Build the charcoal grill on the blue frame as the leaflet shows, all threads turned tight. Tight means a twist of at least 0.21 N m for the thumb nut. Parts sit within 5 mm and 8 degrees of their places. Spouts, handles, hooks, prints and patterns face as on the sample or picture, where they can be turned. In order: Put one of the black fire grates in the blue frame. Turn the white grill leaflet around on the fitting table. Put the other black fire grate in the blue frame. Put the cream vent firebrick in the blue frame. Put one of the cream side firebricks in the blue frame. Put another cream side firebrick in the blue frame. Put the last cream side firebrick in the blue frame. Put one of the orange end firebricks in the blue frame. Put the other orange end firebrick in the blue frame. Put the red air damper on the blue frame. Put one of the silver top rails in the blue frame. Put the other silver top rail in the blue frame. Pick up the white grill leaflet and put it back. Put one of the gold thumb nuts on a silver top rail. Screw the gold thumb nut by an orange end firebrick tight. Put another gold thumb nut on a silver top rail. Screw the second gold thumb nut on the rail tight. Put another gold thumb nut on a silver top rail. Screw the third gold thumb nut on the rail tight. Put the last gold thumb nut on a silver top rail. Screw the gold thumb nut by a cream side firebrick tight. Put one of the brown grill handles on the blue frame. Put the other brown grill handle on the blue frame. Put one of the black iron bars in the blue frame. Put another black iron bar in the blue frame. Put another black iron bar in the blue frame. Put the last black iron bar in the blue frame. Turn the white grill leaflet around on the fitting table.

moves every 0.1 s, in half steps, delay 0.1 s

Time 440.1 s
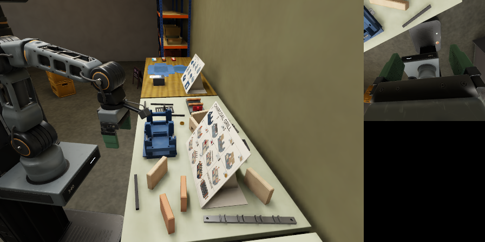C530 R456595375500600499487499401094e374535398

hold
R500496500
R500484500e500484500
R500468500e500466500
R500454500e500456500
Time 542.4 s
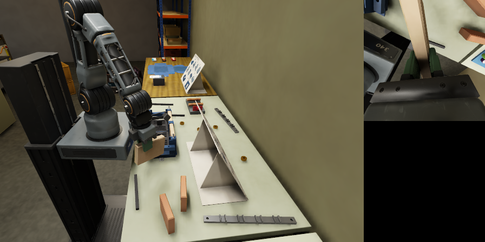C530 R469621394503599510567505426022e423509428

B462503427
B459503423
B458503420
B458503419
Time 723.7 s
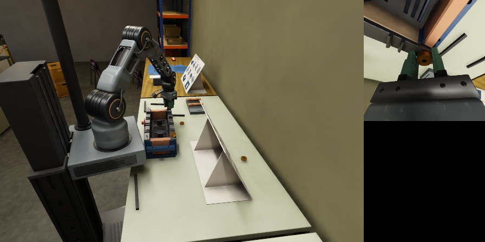C530 R488642523501600500427501568029e459533468

hold
R500500500500516500500
R500500500500544500500
R500500500500572500500
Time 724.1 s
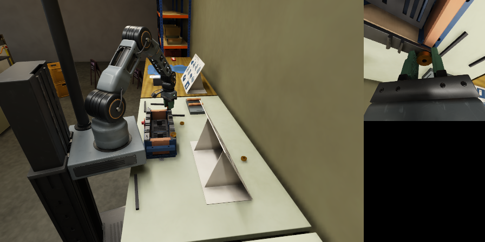C530 R488642523501600500433501574029e459533468

R501500498500592500500
R501500498502604501500
R501500498502610501500
R501500498502610501500
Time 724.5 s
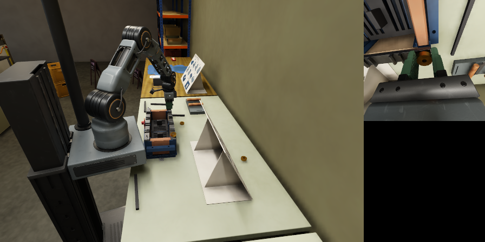C530 R488642524501600500495500600029e459533468

R501500498502610501500
R501500498502610501500
R501500498502610501500
R501500498502610501500
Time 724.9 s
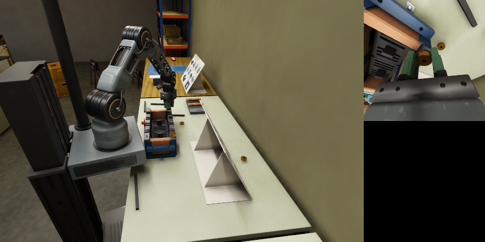C530 R488642524501600500569499573029e459533468

R501500498500610500500
R501500498500610500500
R501500498500610500500
R501500498502610501500
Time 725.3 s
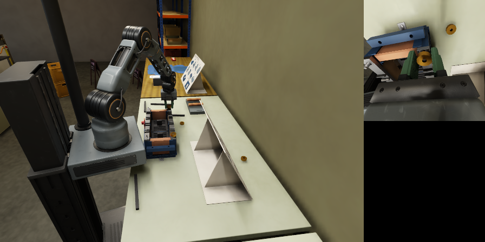C530 R488642524501600500600499501029e459533468

R501500498502610501500
R501500498502610501500
R501500498499608502500
R501500498501610503500
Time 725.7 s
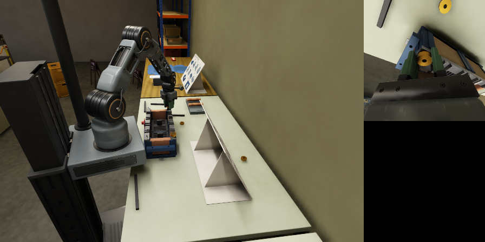C530 R488642524501600500570499429029e459533468

R501500498501610503500
R501500498502610501500
R501498498502610501500
R501498498502610501500
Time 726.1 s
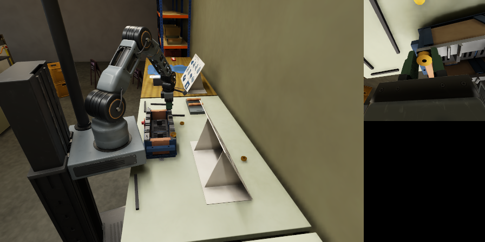C530 R488642524501600500497500400029e459533468

R500498500502610501500
R500498500502610501500
R500498500502608501500
R500498500502610501500
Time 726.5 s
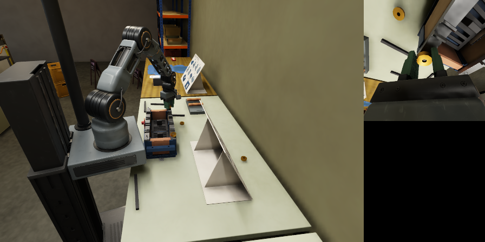C530 R488642523501600500426500433029e459533469

R500498500502610501500
R500498500500602500500
R500498500500586500500
R500498500500560500510
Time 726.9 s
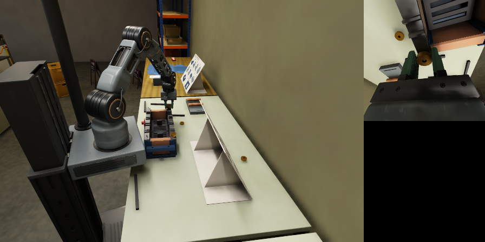C530 R488642523501600500400501503029e459533468

R500498500500528500508
hold
hold
hold
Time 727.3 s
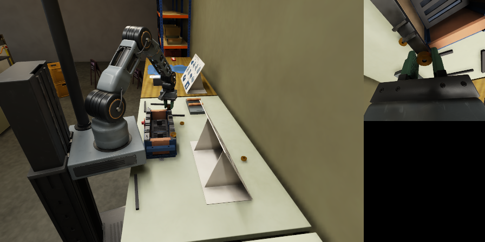C530 R488642524501600500402501522033e459533469

hold
R501500498500484500500
R501500498500458500500
R500500500500430500500
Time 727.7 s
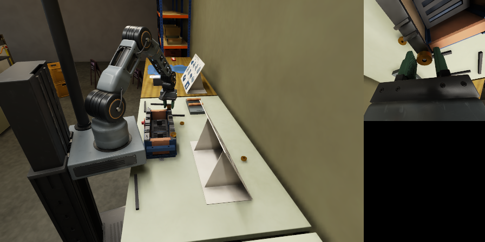C530 R488642523501600500401501513037e459533468

R500500500500408500500
R500500500500398500500
R500500500500394500500
R500500500500392500500
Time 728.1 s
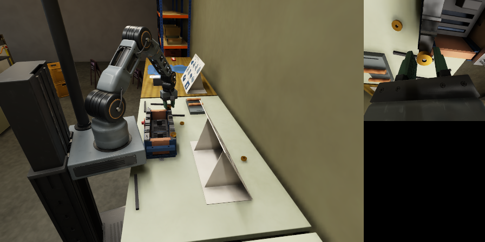C530 R488642523501600500414501449037e459533468

R500500500500392500500
R501500498501394498500
R501500498501394498500
R500500500498392499500
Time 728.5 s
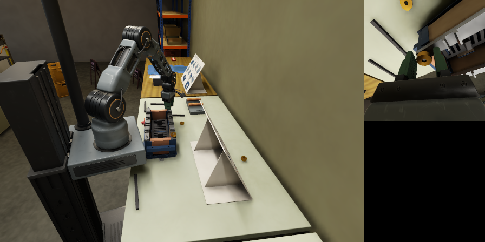C530 R488642523501600501476501403037e459533468

R499500502498392499500
R500500500500392500500
R501500498500394500500
R500498500500394500500
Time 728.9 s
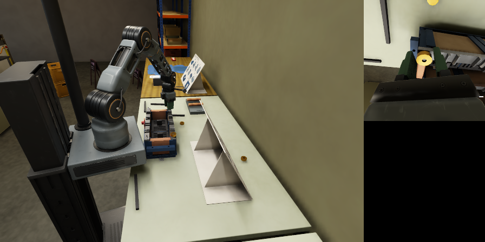C530 R488642523501600500552500414037e459533468

R500500500498392499500
R500500500498392499500
R500500500500392500500
R500500500500394500500
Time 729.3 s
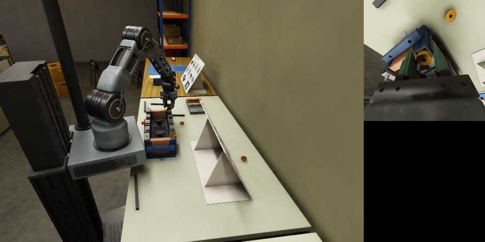C530 R488642523501600500594499467037e459533468

R500500500501394498500
R500500500500392500500
R500500500500392500500
R500500500500394500500
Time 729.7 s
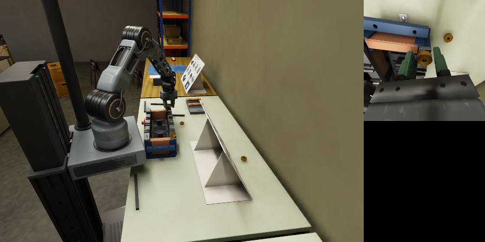C530 R488642523501600500585500552037e459533468

R500500500501394498500
R500498500501394498500
R501500498498392499500
R501500498498400499500
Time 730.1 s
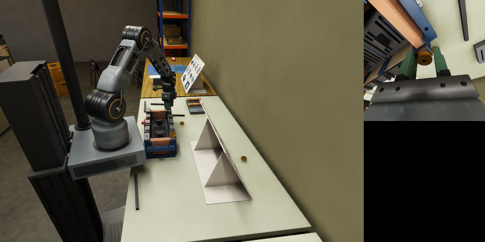C530 R488642523501600500524499597037e459533468

R500500500500416500500
R500500500500442500500
R500500500500472500500
hold
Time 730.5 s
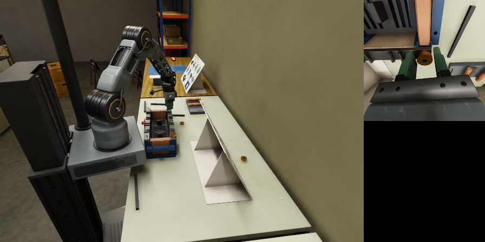C530 R488642523501600500471500596037e459533468

hold
R500498500500502500463
hold
R500500500
hold
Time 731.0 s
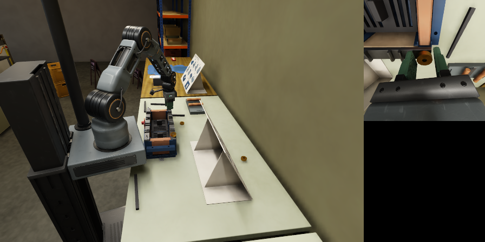C530 R488642523501600500470500595035e459533468

hold
hold
R501500498500504500500
R501500498500528500500
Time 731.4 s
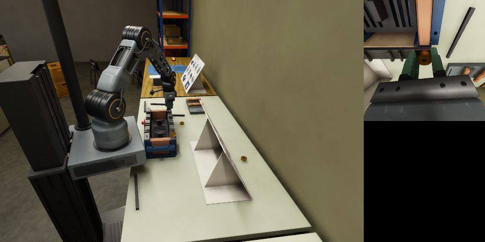C530 R488642524501600500471500596027e459533468

R501500498500558500500
R501500498500584500500
R501500498500602500500
R500500500502610501500
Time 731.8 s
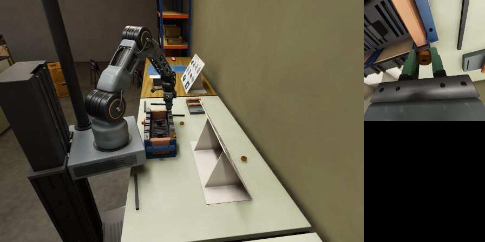C530 R488642524501600500517500599027e459533468

R500500500502610501500
R500500500502608501500
R501500498502608501500
R501500498502610501500
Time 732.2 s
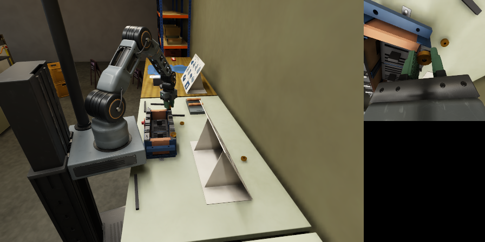C530 R488642524501600500582499557027e459533468

R501500498502610501500
R501500498502610501500
R501500498502610501500
R501500498502610501500
